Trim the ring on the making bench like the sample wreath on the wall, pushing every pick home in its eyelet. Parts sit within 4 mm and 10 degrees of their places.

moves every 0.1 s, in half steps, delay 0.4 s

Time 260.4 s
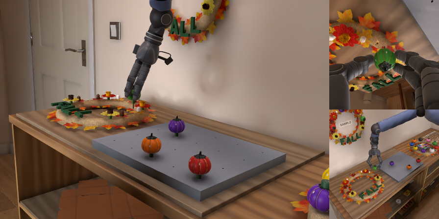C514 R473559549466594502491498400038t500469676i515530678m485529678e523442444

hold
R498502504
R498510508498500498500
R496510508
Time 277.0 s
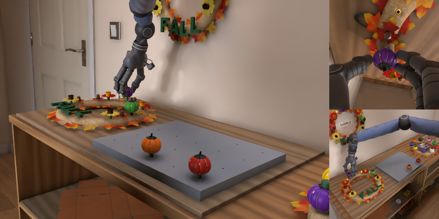C514 R462569609471593522443502418045t500465677i515534678m485533678e490457482

Rm500501500
R498494498
R498482498
R498468498
R498462498
R498466498
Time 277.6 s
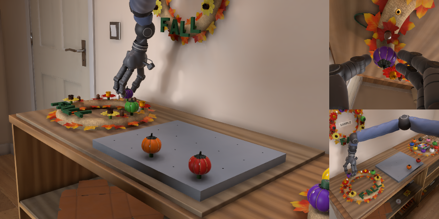C514 R462569609471593522443502418052t500462677i515537678m485536678e490457482

R498480498
hold
R496498500
hold
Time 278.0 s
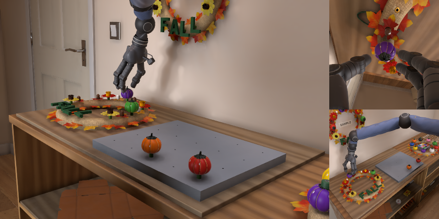C514 R462563608471593522443502418053t500462677i515537678m485537678e491454481

hold
hold
R506498494t500509500i500491500m500491500
R511498489t500513500i500487500m500488500
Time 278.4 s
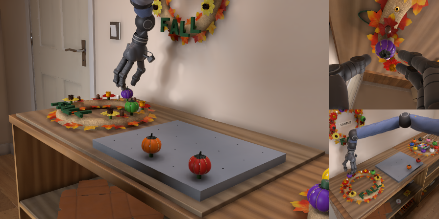C514 R462562609471593522443502418053t500462677i515537678m485537678e491453481

R515500489t500513500i500487500m500488500
R512502491t500513500i500487500m500488500
R504510494t500504499i500496499m500497499
R498516498t500512496i500490497m500490497
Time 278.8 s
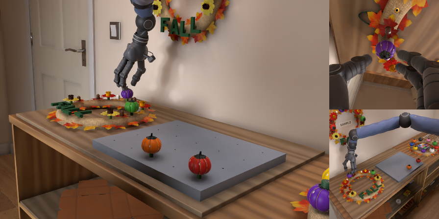C514 R463562608472593522442502418045t500466677i515533679m485533678e491453481

R496518500t500502499i500498499m500499499
R496512500t500510497i500492498m500493498
R496510498t500515494i500488496m500489497
R496512500t500519491i500484494m500485495
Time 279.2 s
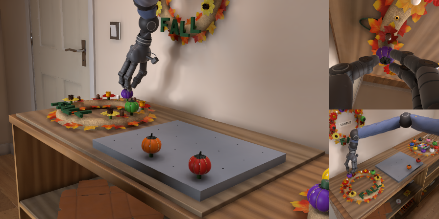C514 R466564607471593522443502418020t500479677i515521678m485521678e493454479

R498512502t500514494i500487496m500487496
Rt500507498i500498500m500490498
Rt500497502i500504502m500494499
Rt500494503i500505503m500495500
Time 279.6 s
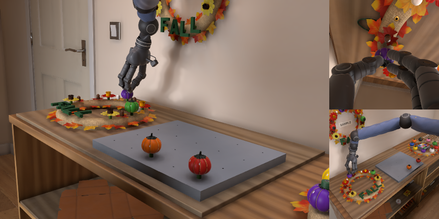C514 R465566607471593522443502418003t500489673i515512675m485517676e492455480

Rt500493503i500505502m500496500
R498504500t500487505i500510503m500502501
R500494500t500476505i500520503m500513501
R498480500t500472503i500519502m500519501
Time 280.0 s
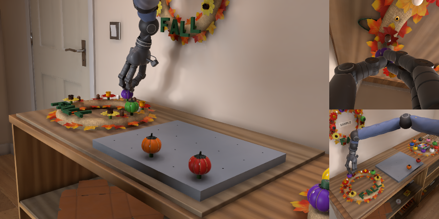C514 R465566607471593522443502418000t500494671i515508674m485517676e492456480

R498466494t500479501i500521501m500519501
R499456478
R504456456m500505500
R512462423498500498500
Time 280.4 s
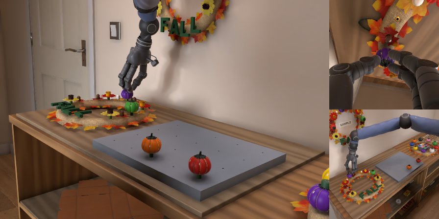C514 R466565607471593522443501418023t500477676i515521677m485523677e492455480

R517468397
R520474377e585476406
R522480367496502500500
R521484363
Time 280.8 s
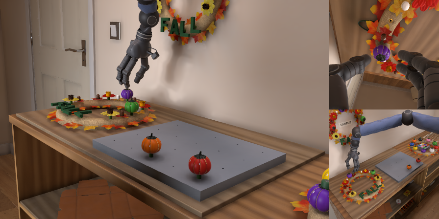C514 R467557601472593523442503418054t500461676i515538678m485538678e498450475

R521490361494500498500
R523492363494500498500
R521494365
R523498361494500498500e553496389
